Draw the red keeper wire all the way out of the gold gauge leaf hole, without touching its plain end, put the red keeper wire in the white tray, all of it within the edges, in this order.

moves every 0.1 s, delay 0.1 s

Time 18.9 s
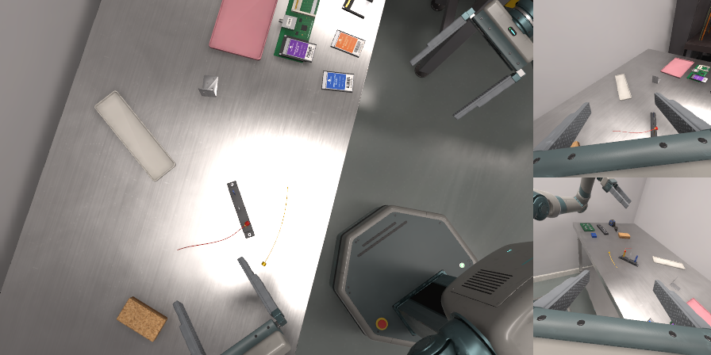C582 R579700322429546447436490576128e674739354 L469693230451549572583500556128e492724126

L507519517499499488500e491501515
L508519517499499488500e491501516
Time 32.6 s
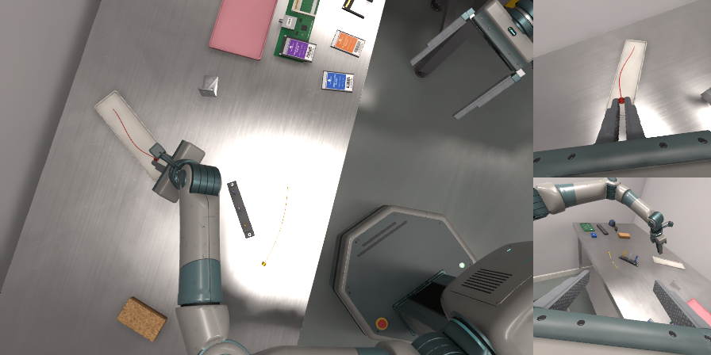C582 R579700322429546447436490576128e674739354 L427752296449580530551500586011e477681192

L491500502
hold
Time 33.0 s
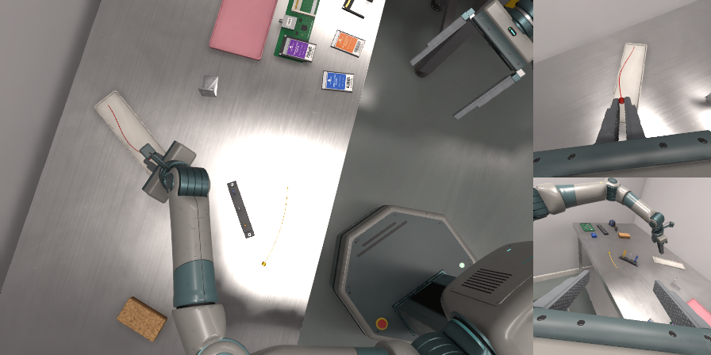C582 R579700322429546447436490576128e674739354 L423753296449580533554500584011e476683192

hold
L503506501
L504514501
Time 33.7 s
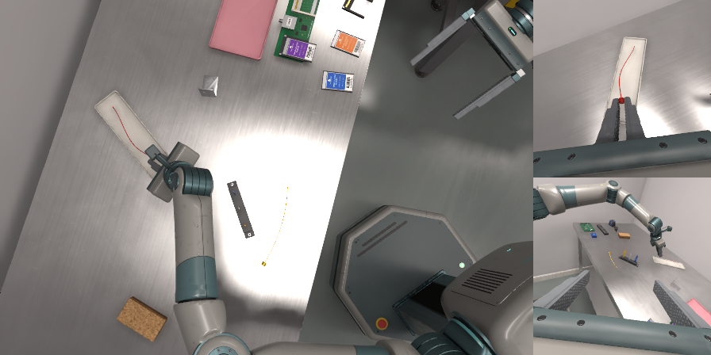C582 R579700322429546447436490576128e674739354 L424761297449580533554500584011e476685194

L502528499
L502520499
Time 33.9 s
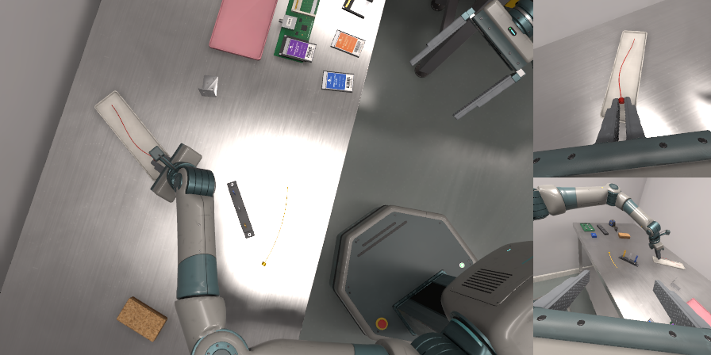C582 R579700322429546447436490576128e674739354 L424766297449580532554500584011e475689194

L501511499
hold
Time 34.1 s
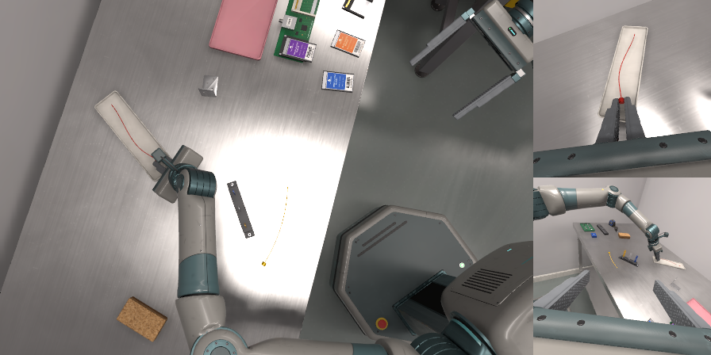C582 R579700322429546447436490576128e674739354 L424769297449580533554499584011e475691194

hold
hold
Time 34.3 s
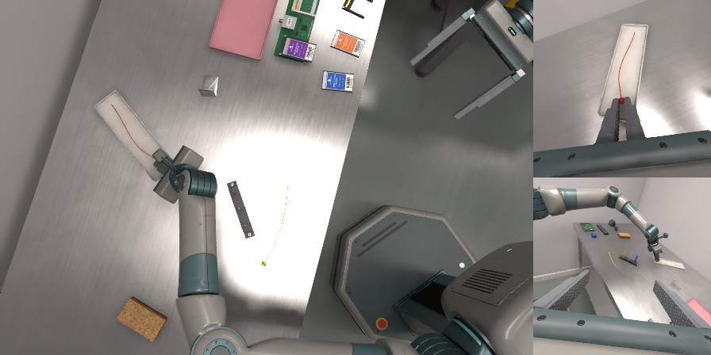C582 R579700322429546447436490576128e674739354 L424770297449580533554500584011e475692194

L501499500
hold
L501499500500500500511
hold
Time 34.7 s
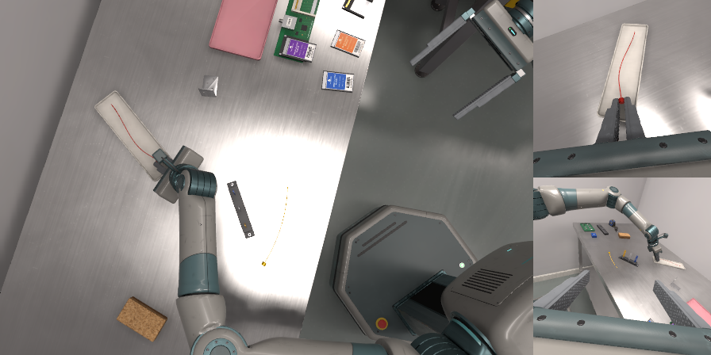C582 R579700322429546447436490576128e674739354 L424771297449580533554499584011e475692194

hold
hold
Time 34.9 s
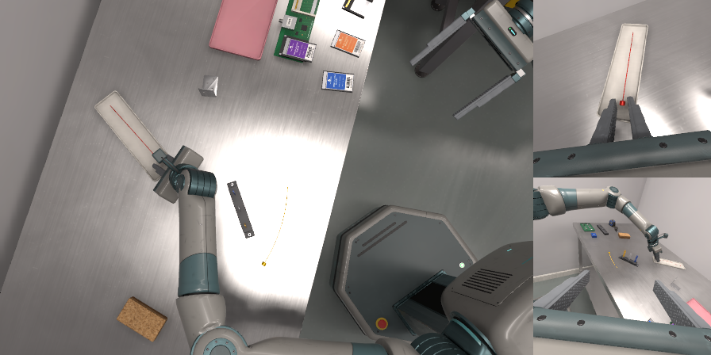C582 R579700322429546447436490576128e674739354 L424771297450580533554499584022e475692195

L502497499
L504490498
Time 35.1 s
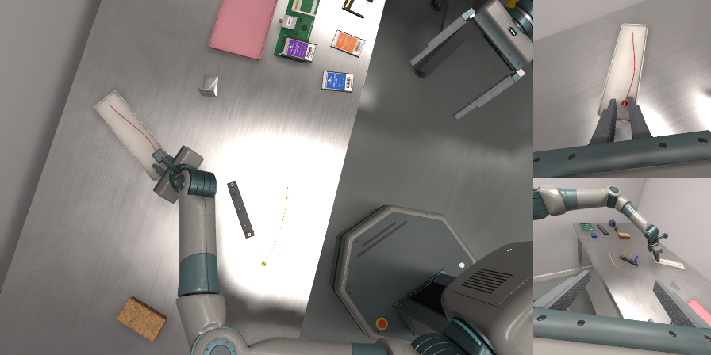C582 R579700322429546447436490576128e674739354 L424771297450580533554499584022e475692195

L506480496
L510465494
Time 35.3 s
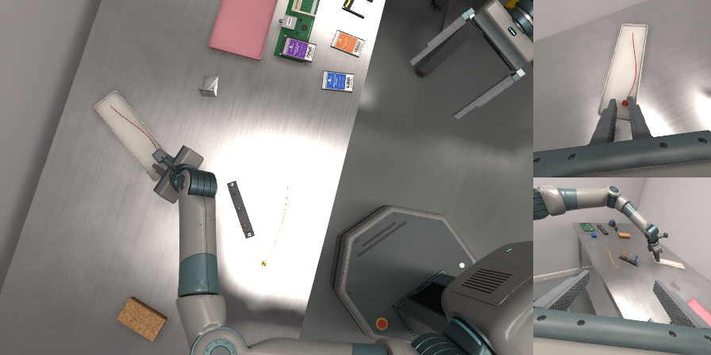C582 R579700322429546447436490576128e674739354 L425770297450580533554499584022e475692194

L513453491500500500523e503479488
L516445490
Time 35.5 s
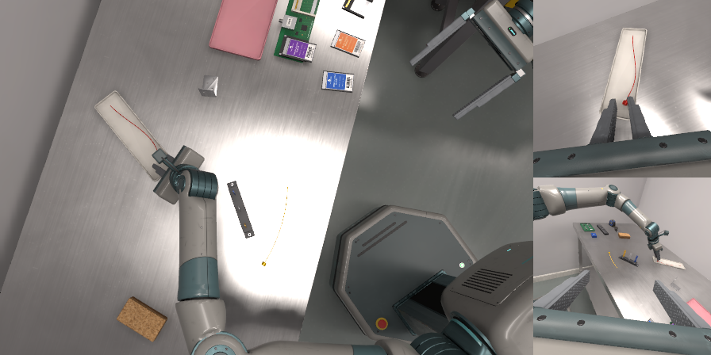C582 R579700322429546447436490576128e674739354 L426765296449580533554499584022e475691193

L516444490
L514452491
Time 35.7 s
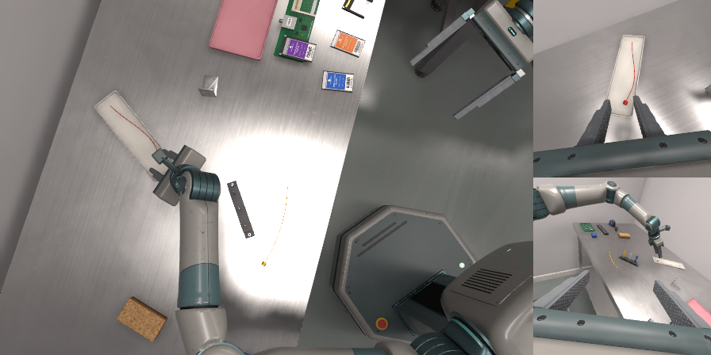C582 R579700322429546447436490576128e674739354 L428756295449580533554499584045e475687190

L510463493
L507477496
